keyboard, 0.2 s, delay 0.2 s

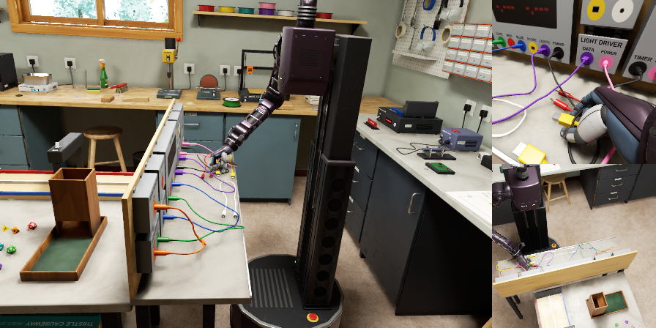R -82 600 1380, 5 83 -56, -99 0 -10, 12, tips 15 22 105, 13 57 105, 5 36 63, -8 34 55, -18 32 50. Base. Camera 611, 2 38 93, 100 -6 0

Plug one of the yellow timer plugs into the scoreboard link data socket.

> a1 s1 x3 thumb 0 3 0 index 0 -5 -1
